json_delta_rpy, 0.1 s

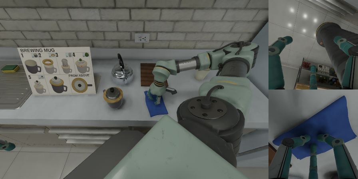R 281 -431 17, -1 0 -100, 12 99 0, 21, tips 0 -18 147, 16 10 147, -16 10 146. L 363 207 252, 0 0 -100, 12 -99 0, 117, tips 0 67 147, 57 -33 147, -57 -33 147. Base. Head -44 48. Camera 81 -54 575, 48 -46 -75, -69 -72 0

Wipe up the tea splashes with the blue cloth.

{"right": {"position": {"x": -0.3, "y": 0.0, "z": 0.1}, "grip": 0.18}, "left": {"position": {"x": -0.3, "y": 0.1, "z": 0.1}}}
